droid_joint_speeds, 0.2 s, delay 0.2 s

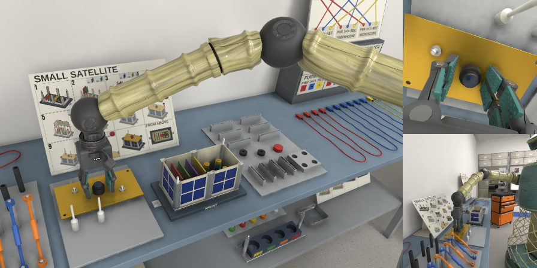R joints 99 -4 51 56 -58 -65 -104, 900 153 844, 0 0 -100, 45 89 0, 50. Torso joints 656. Camera 333 580 1518, 42 -70 -57, -82 -56 9

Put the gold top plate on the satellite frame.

[0.00, 0.02, 0.01, 0.01, 0.00, 0.00, -0.01, 1.00, -0.003]
